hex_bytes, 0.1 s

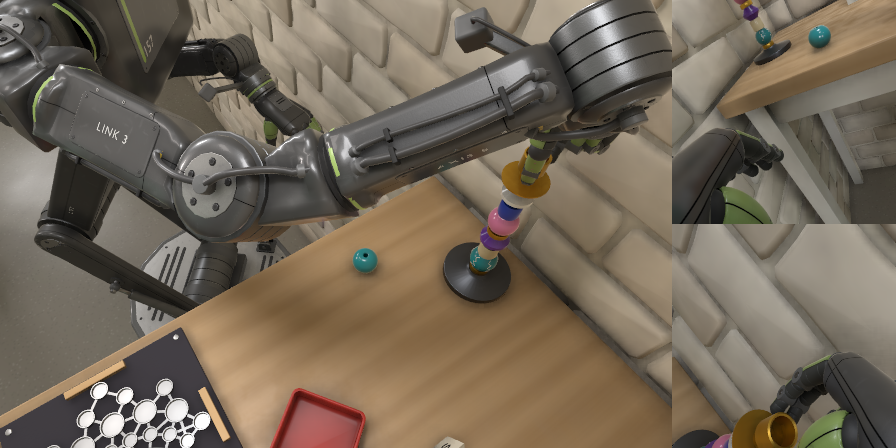R 228 389 352, -1 100 -1, 60 1 80, 28, tips 14 24 124, 23 68 125, 6 66 124, -9 42 57, -22 42 51. L -78 691 618, 13 95 -30, -82 27 50, 96, tips 15 12 123, 21 -106 124, 4 -106 125, -13 -107 122, -28 -104 102. Base. Camera 1553, 1 83 56, 100 -1 0

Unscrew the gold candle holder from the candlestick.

7FB7FA8038067FFA3B98F8008008008008008008008008008007FD8298057F181D8088017FF800800800000800800800800800800800800800800800800800800800800800800
